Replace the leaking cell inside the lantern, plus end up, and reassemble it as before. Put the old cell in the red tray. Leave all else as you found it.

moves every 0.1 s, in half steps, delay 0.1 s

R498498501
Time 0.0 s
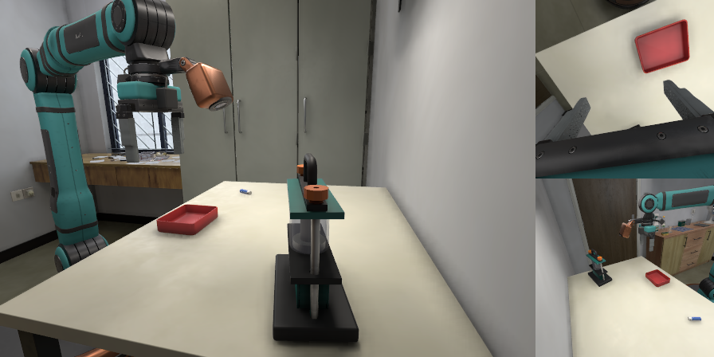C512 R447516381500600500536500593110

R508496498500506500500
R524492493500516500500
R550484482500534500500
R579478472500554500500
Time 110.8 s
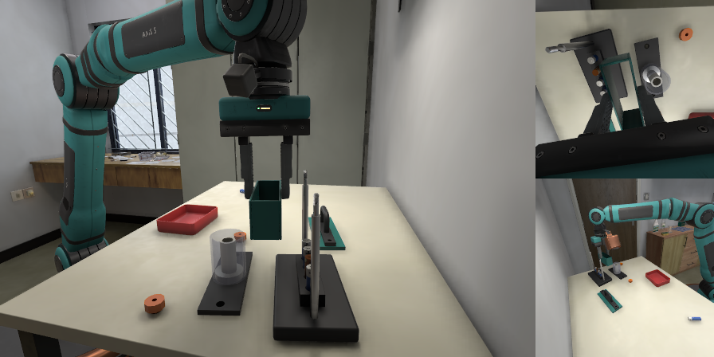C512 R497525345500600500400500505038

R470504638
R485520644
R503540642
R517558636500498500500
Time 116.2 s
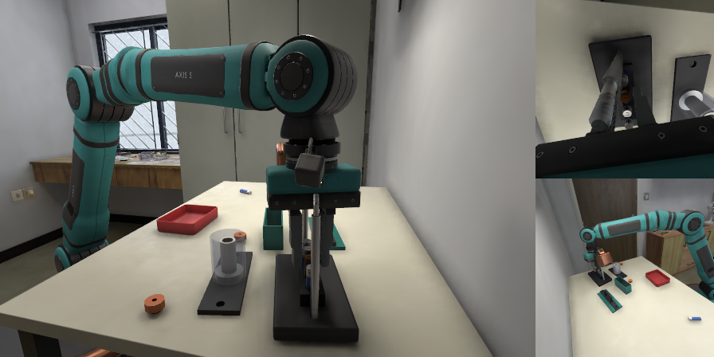C512 R513547335500600500400500494025

R497498502500500500484
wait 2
R499498503500500500495
R499488503
R499472503
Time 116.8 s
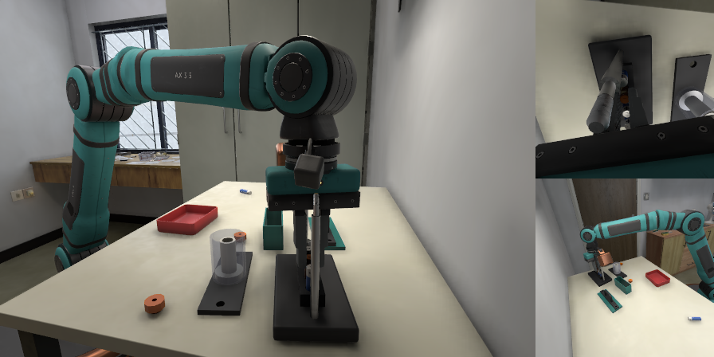C512 R513547335500600500400500494012

R499450503
R498424504
R495412508
R489406513498498501500
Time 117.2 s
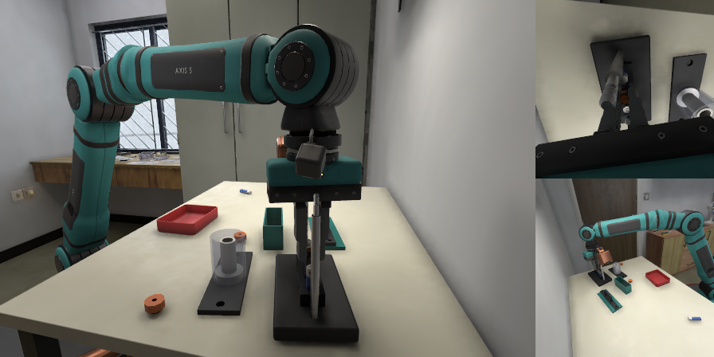C512 R513541335500600500400500494012

R477422528498494501500
R459442549498492501500
R437454574500488500500
R419464594500486500500
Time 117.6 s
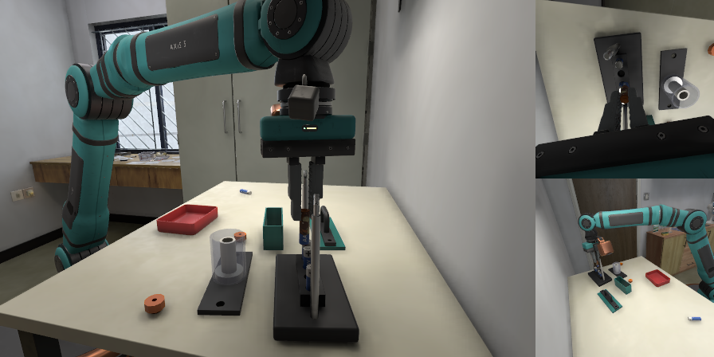C512 R510530339500600499400500491012

R408474608500486500500
R404484612500486500500
R401494616501486502500
R401502616501484502500
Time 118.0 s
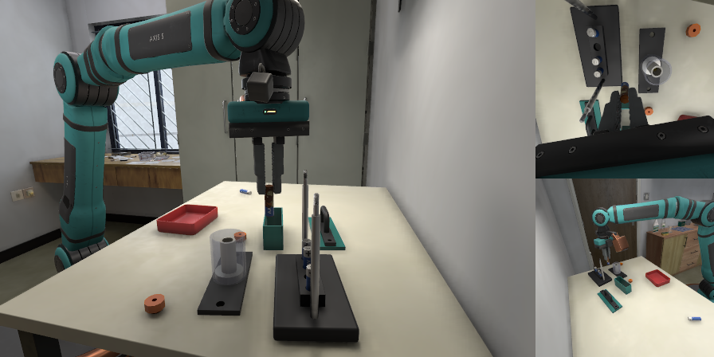C512 R496526355500600499401500484012

R401506616501484502500
R403510615500484500500
R402514613500486500500
R401520612503486501500
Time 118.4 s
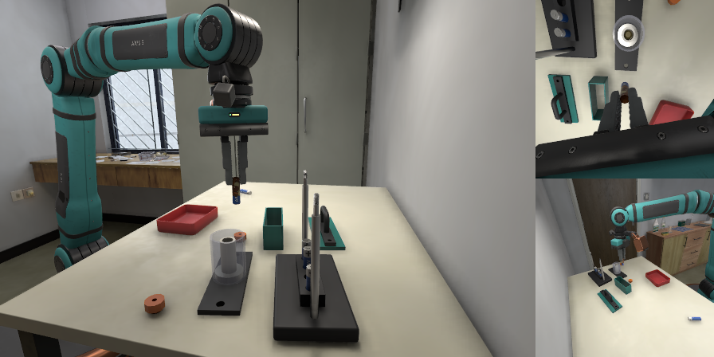C512 R482527373500600499403500475012

R404526612503486501500
R403532611503484501500
R404540610500484500500
R408548608500484500500
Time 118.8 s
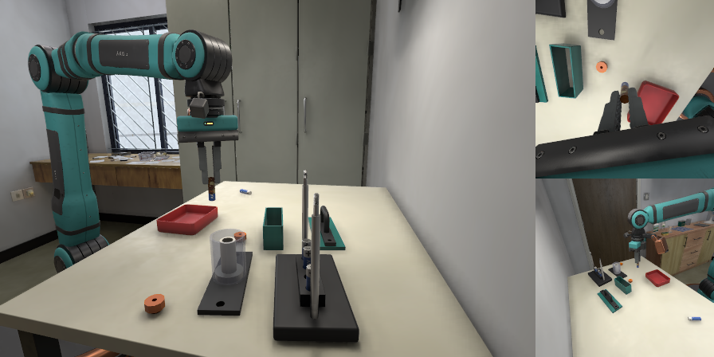C512 R469531388500600499405500469012

R414558599500486500500
R427568585501486502500
R444570563501488502500
R463562540
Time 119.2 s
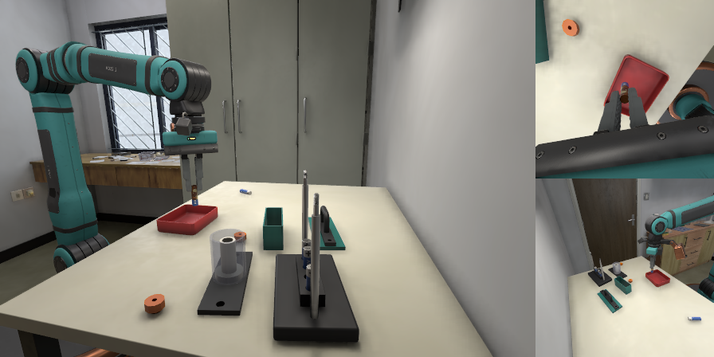C512 R455541405500600499408500460012

R478552522
R488540512
R493530504
hold
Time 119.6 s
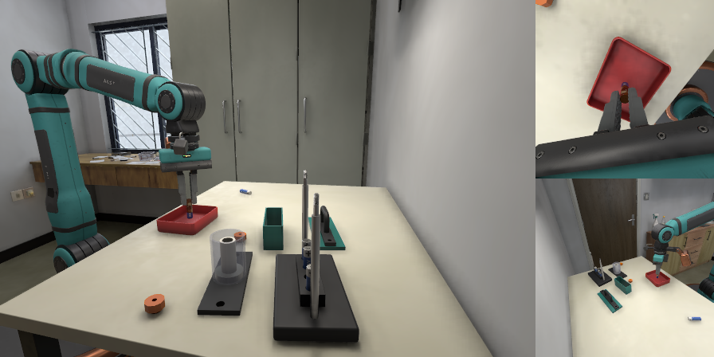C512 R451550409500600499409499458012

hold
hold
R500500500500500500517
hold
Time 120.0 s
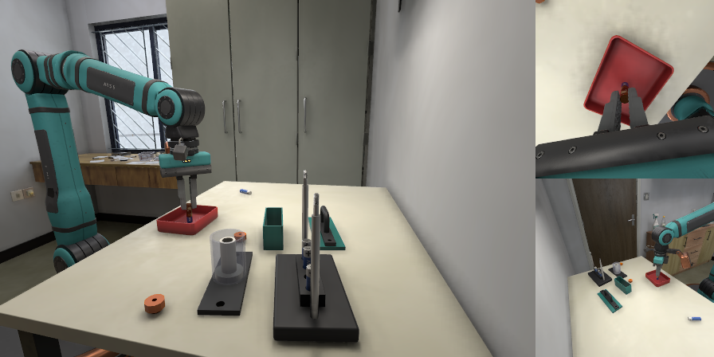C512 R451551409500600499409500458012

hold
hold
R498494501
R498482501
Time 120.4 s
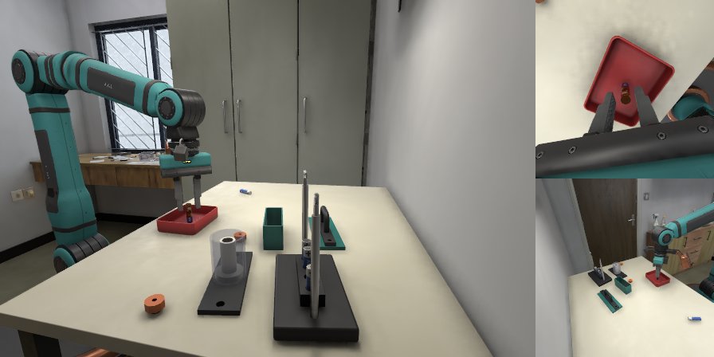C512 R451552409500600500409499458029

R499468503
R503460512505498501500
R509460527510494506500
R524470556520490511500
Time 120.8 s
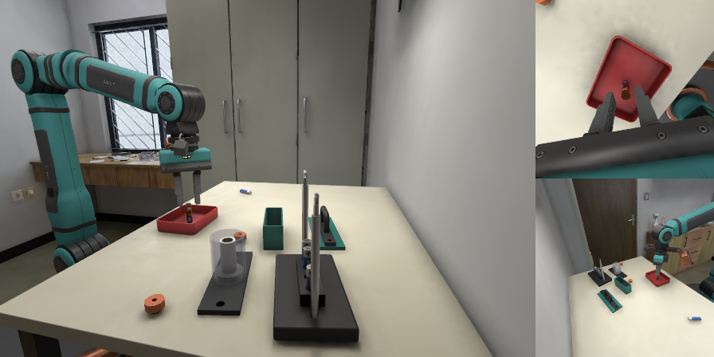C512 R451547410499600501409500458029

R535480584530486515500
R546492610538482522500
R553500626545480525500
R556506634547480528500
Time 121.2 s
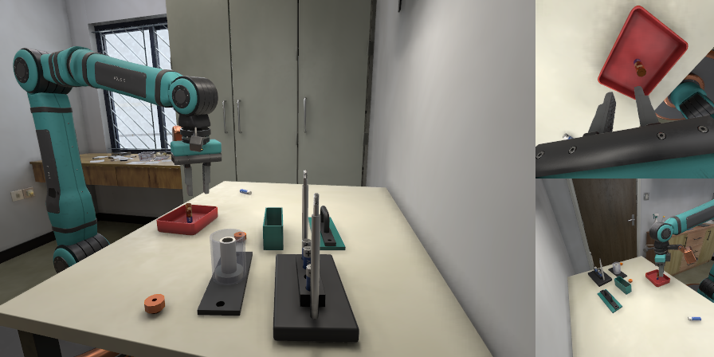C512 R457544422491598515413499451029

R558510638548478530500
R558512638547478533500
R558512638547478533500
R557514636546478535500
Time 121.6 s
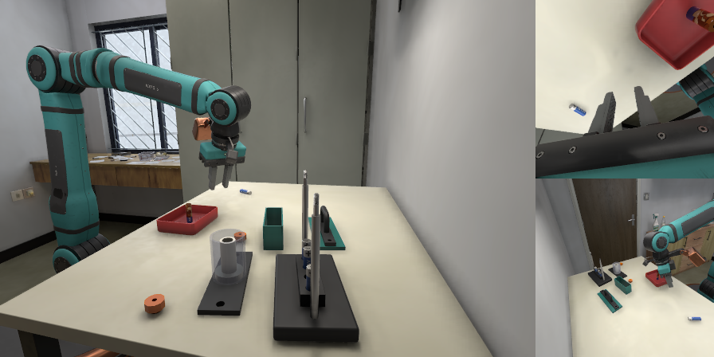C512 R466546443473589536419499441029

R556514634545478536500
R553514626542480536500
R550512617538482533500
R540510595531486528500
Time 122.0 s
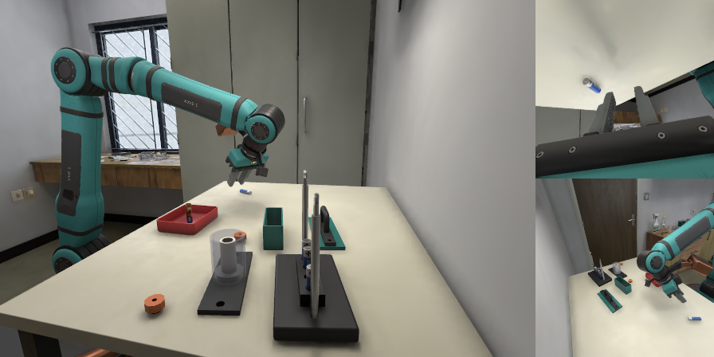C512 R475548462453572550427499432029

R528508572522488522500
R516504544515492514500
hold
hold
